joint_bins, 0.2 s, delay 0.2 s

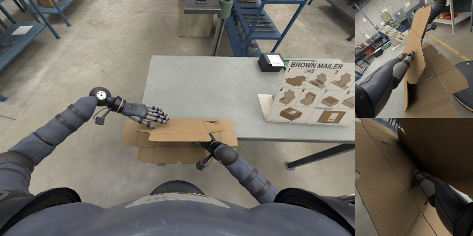R joints -13 29 -32 118 6 -42 14, 378 -98 768, 19 10 -98, 84 50 21, 29, tips 56 104 74, 27 142 99, 4 154 102, -18 143 100, -40 123 85. L joints 29 47 -43 101 99 -69 -57, 413 144 879, -16 -22 -96, -4 98 -22, 30, tips 57 -103 75, 26 -144 96, 4 -153 102, -18 -145 97, -40 -123 85. Torso joints 744. Base. Head 0 59. Camera 116 0 1440, 52 0 -85, 0 -100 0

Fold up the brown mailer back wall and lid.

128 128 128 128 128 128 128 39 128 128 128 128 129 127 128 128 128 127 129 126 128 128 128 138 108 135 95 122 141 100 81 127 127 127 128 128 128 128 128 128 128 128 128 128 128 128 128 128 128 128 128 128
